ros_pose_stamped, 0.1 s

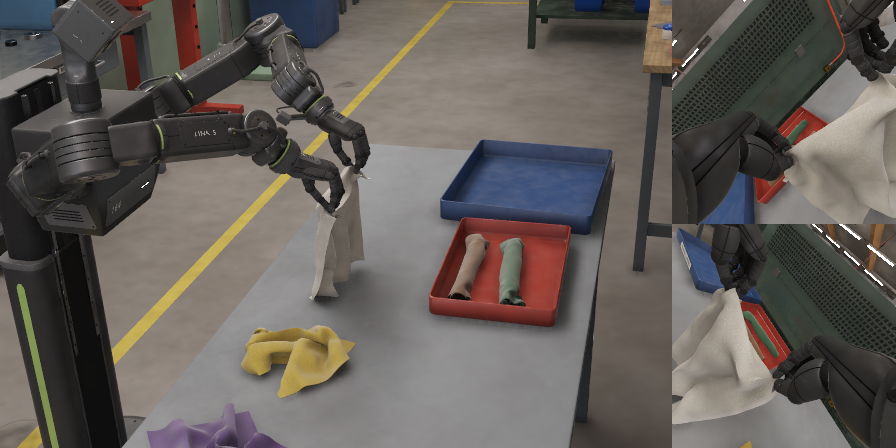R 581 -72 1063, 15 8 -98, 86 49 17, 0, tips 13 38 103, 19 49 106, 4 42 104, -11 40 102, -24 41 92. L 578 90 1070, 17 -3 -98, -98 13 -18, 0, tips 12 -39 102, 18 -50 105, 3 -45 104, -11 -43 103, -23 -44 92. Base. Camera 1123 -1535 1757, -31 85 -43, 95 32 -5
right_pose: {position: {x: 0.5807, y: -0.0717, z: 1.0626}, orientation: {x: 0.502, y: 0.860, z: 0.074, w: 0.046}}
right_gripper: {position: 0.0000}
right_thumb: {thumb_x: 0.0127, thumb_y: 0.0380, thumb_z: 0.1027}
right_index: {index_x: 0.0189, index_y: 0.0486, index_z: 0.1063}
right_middle: {middle_x: 0.0038, middle_y: 0.0424, middle_z: 0.1039}
right_ring: {ring_x: -0.0107, ring_y: 0.0402, ring_z: 0.1023}
right_little: {little_x: -0.0237, little_y: 0.0413, little_z: 0.0917}
left_pose: {position: {x: 0.5780, y: 0.0901, z: 1.0703}, orientation: {x: -0.657, y: 0.749, z: -0.068, w: 0.057}}
left_gripper: {position: 0.0000}
left_thumb: {thumb_x: 0.0118, thumb_y: -0.0393, thumb_z: 0.1018}
left_index: {index_x: 0.0180, index_y: -0.0496, index_z: 0.1055}
left_middle: {middle_x: 0.0033, middle_y: -0.0446, middle_z: 0.1038}
left_ring: {ring_x: -0.0109, ring_y: -0.0429, ring_z: 0.1026}
left_little: {little_x: -0.0234, little_y: -0.0440, little_z: 0.0920}
base: {forward: 0.0000, left: 0.0000, turn_left: 0.000}

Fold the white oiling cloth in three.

right_pose: {position: {x: 0.5704, y: -0.0687, z: 1.1070}, orientation: {x: 0.520, y: 0.849, z: 0.081, w: 0.051}}
right_thumb: {thumb_x: 0.0149, thumb_y: 0.0500, thumb_z: 0.0975}
right_index: {index_x: 0.0171, index_y: 0.0355, index_z: 0.1013}
right_middle: {middle_x: 0.0040, middle_y: 0.0417, middle_z: 0.1035}
right_little: {little_x: -0.0236, little_y: 0.0413, little_z: 0.0917}
left_pose: {position: {x: 0.5687, y: 0.0932, z: 1.1101}, orientation: {x: -0.648, y: 0.755, z: -0.075, w: 0.065}}
left_thumb: {thumb_x: 0.0144, thumb_y: -0.0484, thumb_z: 0.0975}
left_index: {index_x: 0.0168, index_y: -0.0392, index_z: 0.1017}
left_middle: {middle_x: 0.0033, middle_y: -0.0437, middle_z: 0.1035}
left_ring: {ring_x: -0.0109, ring_y: -0.0433, ring_z: 0.1026}
left_little: {little_x: -0.0233, little_y: -0.0440, little_z: 0.0920}
base: {forward: 0.0001, left: 0.0001, turn_left: 0.000}
